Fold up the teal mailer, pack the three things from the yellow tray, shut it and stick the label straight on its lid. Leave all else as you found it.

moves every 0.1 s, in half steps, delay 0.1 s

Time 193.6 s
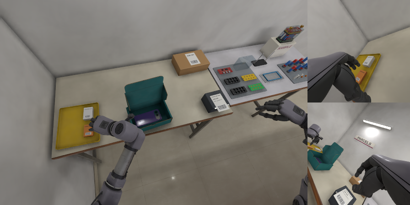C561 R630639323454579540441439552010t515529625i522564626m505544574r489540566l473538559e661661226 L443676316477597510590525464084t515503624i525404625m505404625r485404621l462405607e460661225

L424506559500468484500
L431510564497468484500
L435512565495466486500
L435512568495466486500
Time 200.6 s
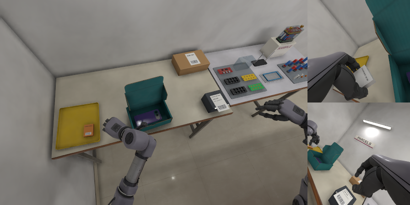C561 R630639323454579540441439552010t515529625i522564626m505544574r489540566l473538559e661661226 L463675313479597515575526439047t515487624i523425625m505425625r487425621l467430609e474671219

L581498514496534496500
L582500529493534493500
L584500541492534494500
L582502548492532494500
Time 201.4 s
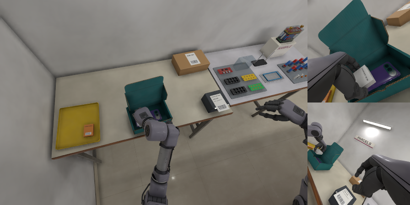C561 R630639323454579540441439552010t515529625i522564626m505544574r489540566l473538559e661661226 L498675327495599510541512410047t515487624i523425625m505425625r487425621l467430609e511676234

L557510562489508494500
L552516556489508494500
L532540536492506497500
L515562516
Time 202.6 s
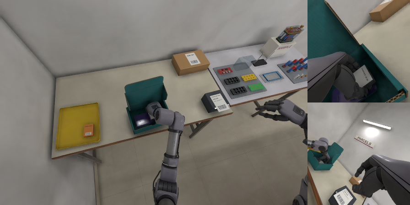C561 R630639323454579540441439552010t515529625i522564626m505544574r489540566l473538559e661661226 L513695343500600500534500406047t515487624i523425625m505425625r487425621l467430609e521673243

Lt500496500i500502500m500501500r500501500
Lt500501500i500499500m500499500r500499500
Ll500499500
Li500499500m500499500r500499500l500498500
Lt500501500i500499500m500499500r500499500
Lt500503500i500497500m500497500r500497500l499496500
Lt500506500i501493500m500492500r499492500l498492500
Li501492500m500491500r499491500l498489500
Lt500502500r499493500l498491500
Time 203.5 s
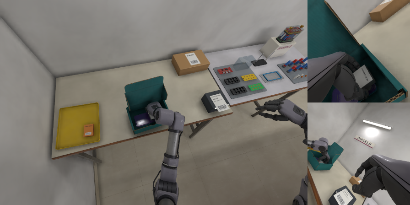C561 R630639323454579540441439552010t515529625i522564626m505544574r489540566l473538559e661661226 L513695343500600500534500406057t515491624i524420625m505420625r486420621l466424609e521673243

Li500497500
hold
L500496500l500499500
L500482500l500499500
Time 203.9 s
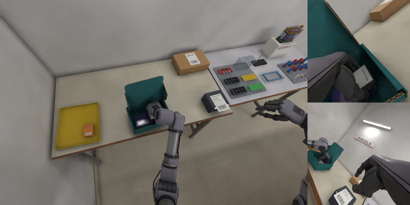C561 R630639323454579540441439552010t515529625i522564626m505544574r489540566l473538559e661661226 L513695343500600500534500406065t515494624i524414625m505413625r486413621l464415609e521673243

L500464500l500499500
L500446500l500499500
L497436497l500499500
L484436485503498500500
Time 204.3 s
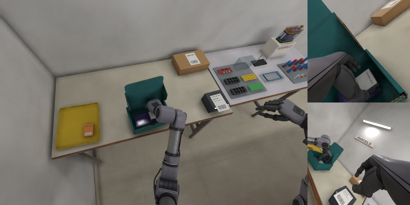C561 R630639323454579540441439552010t515529625i522564626m505544574r489540566l473538559e661661226 L513686342500600500534500406065t515494624i524414625m505413625r486413621l464414609e522672245

L469440468505496503500
L452464446510492505500
L435484429514488507500
L427494423514486507500
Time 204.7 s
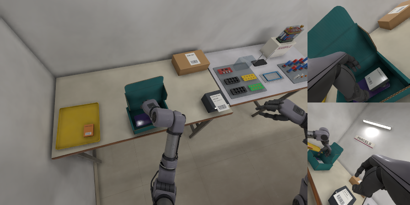C561 R630639324454579540441439552010t515529625i522564626m505544574r489540566l473538559e661661226 L505675334497600507538507408065t515494624i524414625m505413625r486413621l464413609e519673243

L425496427514484507500
L420496437512478508500
L420498448509472508500
L418500458508468506500
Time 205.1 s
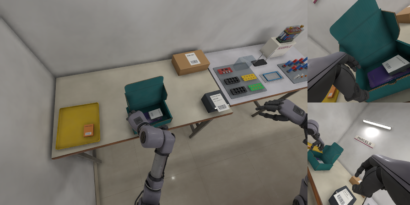C561 R630639323454579540441439552010t515529625i522564626m505544574r489540566l473538559e662661226 L488674319490598516550518416065t515494624i524414625m505413625r486413621l464413609e502678226

L416500465507466505500
L415500479505464503500
L418502495504464504500
L422502505501466504500
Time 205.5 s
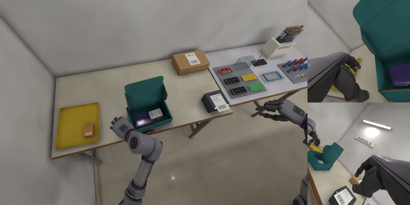C561 R630639323454579540441439552010t515529625i522564626m505544574r489540566l473538559e661661226 L469674312483597517570524433065t515494624i524414625m505413625r486413621l464413609e481674217

L420502509500464503500
L419502511503464503500
L420504509503464503500
L427506508499466499500
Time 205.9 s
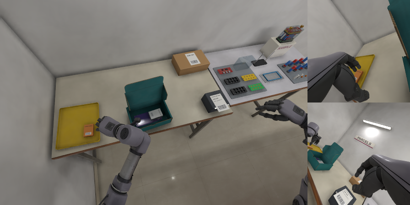C561 R630639323454579540441439552010t515529625i522564626m505544574r489540566l473538559e662661226 L451675314477596513585527454065t515494624i524414625m505413625r486413621l464413609e466666222

L431506510499468493500
L438506512498468489500
L441508509498468486500
L444510509497470484500
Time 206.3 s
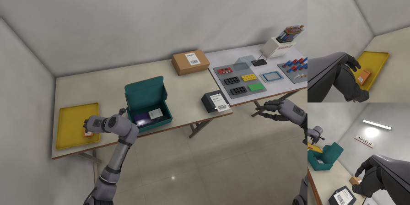C561 R630639323454579540441439552010t515529625i522564626m505544574r489540566l473538559e661661226 L436677316481598506595520477065t515494624i524414625m505413625r486413621l464413609e457659228

L444508509497470484500
L443508508498468486500
L444508506498470486500
L449508505498472486500
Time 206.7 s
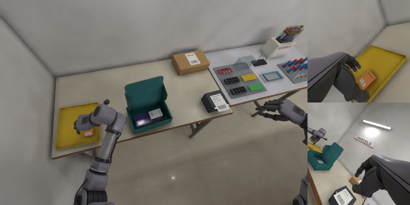C561 R630639323454579540441439552010t515529625i522564626m505544574r489540566l473538559e661661226 L424679317492600501600508501065t515494624i524414625m505413625r486413621l464413609e452652235

L454506506499476487500
L474504504499486493500
hold
hold
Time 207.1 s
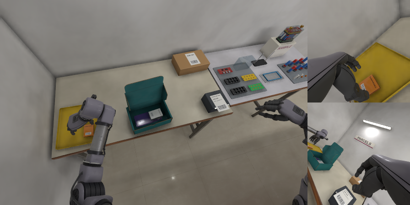C561 R630639323454579540441439552010t515529625i522564626m505544574r489540566l473538559e661661226 L416680318500600500599500515065t515494624i524414625m505413625r486413621l464413609e450647241

hold
L496530501500498500500
L494558502t500499500m500501500
L497564503501498501500
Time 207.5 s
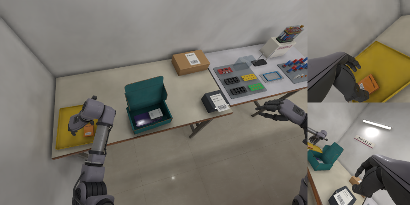C561 R630639323454579540441439552010t515529625i522564626m505544574r489540566l473538559e661661226 L416685318500600500599500516065t515494624i524414625m505413625r486413621l464413609e451649241

L499558501
L499548501
L499536501
L500516500
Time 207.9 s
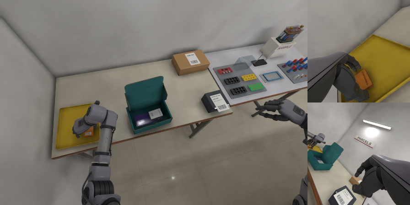C561 R630639323454579540441439552010t515529625i522564626m505544574r489540566l473538559e661661226 L415696319500600500599500517064t515493624i524414625m505414625r486413621l464413609e457654242

hold
L500500500
hold
Lt500498500i500502500m500502500r500502500l500502500
Lt500495500i500505500m500505500r500505500l501505500
Lm500505500l501505500
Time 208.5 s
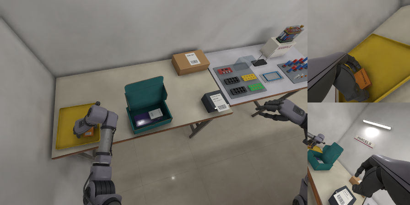C561 R630639323454579540441439552010t515529625i522564626m505544574r489540566l473538559e661661226 L416698319500600500599500517063t515492624i524414625m505415625r486414621l464414609e458655242

Lt500495500i500505500m500505500r500505500l501505500
Lt500496500i500505500m500505500r500505500l501505500
Lt500496500i500505500m500505500r500505500l501505500
Lt500501500i500505500m500505500r500505500l501505500
